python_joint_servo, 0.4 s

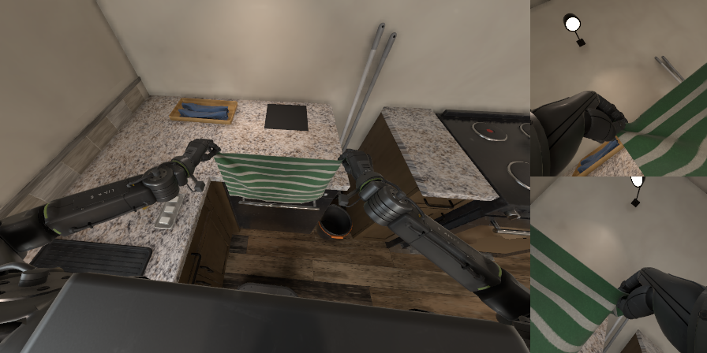R joints 10 57 -34 130 -14 -44 70, 511 -197 1145, 64 14 -75, 75 11 66, 0, tips 9 47 99, 19 41 104, 3 51 106, -10 41 102, -23 43 92. L joints 25 71 -52 127 -24 -33 99, 513 210 1145, 61 -29 -73, -74 11 -66, 0, tips 14 -45 101, 20 -48 107, 3 -45 105, -10 -39 102, -23 -41 92. Torso joints 915. Base. Head 6 54. Camera 125 7 1575, 58 6 -81, 10 -100 0
right.servo_j([0.173, 0.994, -0.588, 2.277, -0.243, -0.770, 1.222])
right.gripper.move(0.000)
right.move_thumb(0.009, 0.047, 0.099)
right.move_index(0.019, 0.041, 0.104)
right.move_middle(0.003, 0.051, 0.106)
right.move_ring(-0.010, 0.041, 0.102)
right.move_little(-0.023, 0.043, 0.092)
left.servo_j([0.434, 1.233, -0.913, 2.210, -0.421, -0.579, 1.727])
left.gripper.move(0.000)
left.move_thumb(0.014, -0.045, 0.101)
left.move_index(0.020, -0.048, 0.107)
left.move_middle(0.003, -0.045, 0.105)
left.move_ring(-0.010, -0.039, 0.102)
left.move_little(-0.023, -0.041, 0.092)
torso.move(0.915)
base.move(0.000, 0.000, 0.000)
head.move(0.100, 0.948)

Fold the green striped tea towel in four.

right.servo_j([0.188, 1.010, -0.584, 2.294, -0.217, -0.785, 1.217])
right.move_thumb(0.017, 0.066, 0.086)
right.move_index(0.016, 0.027, 0.096)
right.move_middle(0.004, 0.038, 0.100)
right.move_little(-0.023, 0.044, 0.092)
left.servo_j([0.457, 1.247, -0.915, 2.227, -0.384, -0.585, 1.709])
left.move_thumb(0.018, -0.068, 0.085)
left.move_index(0.016, -0.025, 0.096)
left.move_middle(0.004, -0.036, 0.101)
torso.move(0.879)
